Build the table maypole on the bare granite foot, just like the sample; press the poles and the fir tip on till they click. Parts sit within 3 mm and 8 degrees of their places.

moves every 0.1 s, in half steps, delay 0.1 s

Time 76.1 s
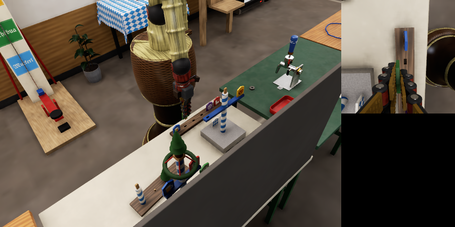C544 R495711469500600500436500577005e484551515

R529406444
R535414438
R541418434
R543428434
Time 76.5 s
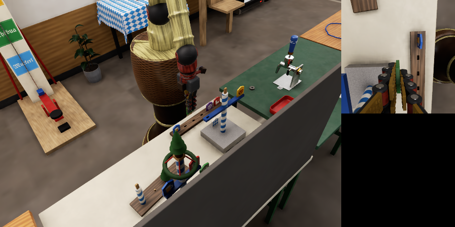C544 R502695457500600500437499577005e485544520

R542438436
R538454443
R532466454
R523480470
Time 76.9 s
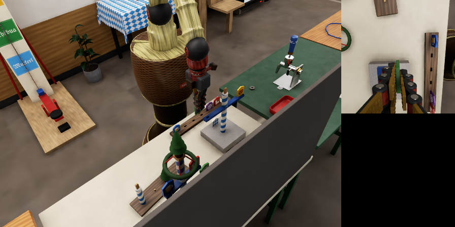C544 R510685444500600501437499577005e487544517

R515488482498502499500
hold
R500496500
hold
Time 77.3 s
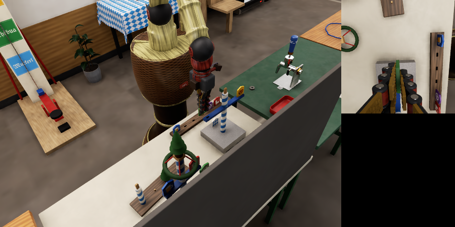C544 R512683442500600500437500578005e488545516

hold
R507498504
R515500507
R524502510
